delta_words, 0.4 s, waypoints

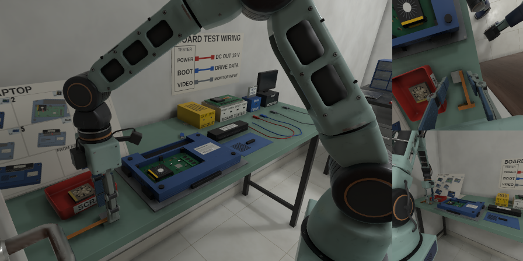R -201 404 443, -1 100 0, 65 1 -76, 54. Base. Camera 440, 1 42 91, 100 -3 0

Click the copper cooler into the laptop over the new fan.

R down 14 B500500500
